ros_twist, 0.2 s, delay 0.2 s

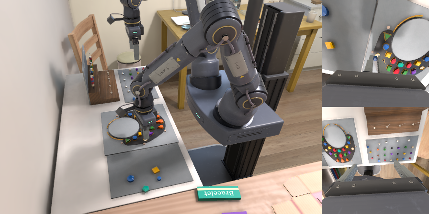R 408 -179 1034, 0 0 -100, 0 -100 0, 110. L 437 157 843, 0 1 -100, 17 -98 -1, 12. Camera 555 830 1497, -21 -77 -61, -97 26 0

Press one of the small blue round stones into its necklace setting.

right_twist: {linear: {x: 0.000, y: 0.000, z: 0.000}, angular: {x: 0.00, y: 0.00, z: 0.00}}
right_gripper: {position: 0.110}
left_twist: {linear: {x: 0.001, y: -0.004, z: -0.020}, angular: {x: 0.00, y: 0.00, z: 0.00}}
left_gripper: {position: 0.000}
